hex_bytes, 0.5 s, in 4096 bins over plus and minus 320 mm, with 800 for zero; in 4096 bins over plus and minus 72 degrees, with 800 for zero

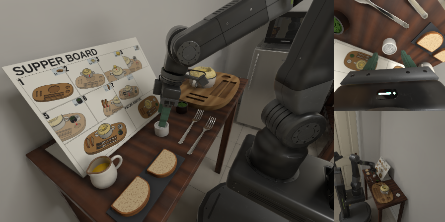R -22 295 432, -25 97 -1, 6 0 -100, 66. Base. Camera 365, -1 54 84, 100 2 0

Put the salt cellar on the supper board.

8068088387FF7FD7F2655800800800
